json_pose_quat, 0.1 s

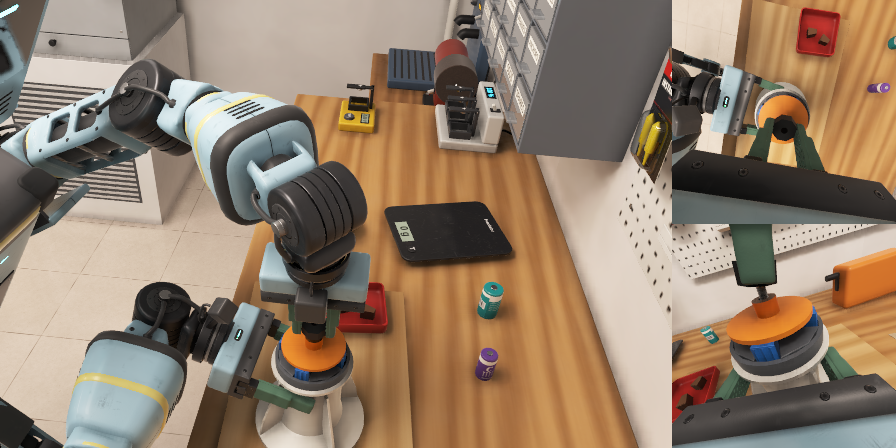R 596 75 101, 96 3 -26, 3 -100 -1, 79. L 596 71 202, -4 21 -98, 99 13 -1, 29. Base. Camera 703 -403 729, -15 78 -61, 97 23 5
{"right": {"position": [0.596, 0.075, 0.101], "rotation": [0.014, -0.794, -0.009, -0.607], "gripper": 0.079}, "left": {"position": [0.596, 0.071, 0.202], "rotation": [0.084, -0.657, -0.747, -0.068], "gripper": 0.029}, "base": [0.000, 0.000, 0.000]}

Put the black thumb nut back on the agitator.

{"right": {"rotation": [0.012, -0.794, -0.010, -0.608], "gripper": 0.070}, "left": {"position": [0.596, 0.075, 0.200], "rotation": [0.050, -0.660, -0.749, -0.034], "gripper": 0.000}}
